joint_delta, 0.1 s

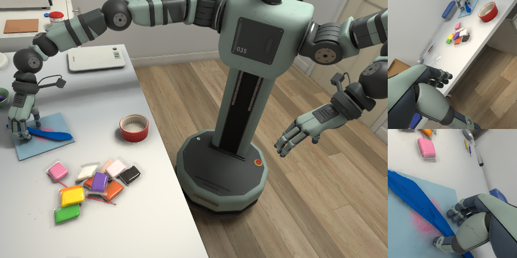R joints 97 42 0 31 -34 -37 -29, 617 -512 20, 0 1 -100, 97 25 0, 40, tips 12 13 105, 18 65 106, 3 65 105, -11 66 102. L joints 160 43 22 116 20 -27 -65, 467 199 206, -1 0 -100, -64 77 1, 81, tips 13 10 103, 18 -89 104, 3 -90 105, -11 -91 103. Torso joints 610. Camera 950 95 623, -68 -21 -70, -40 91 11

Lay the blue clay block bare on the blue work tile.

R517499486512497501503499t500501500i500500500m500500500r500500500 Lt500500500i500501500m500501500r500500500
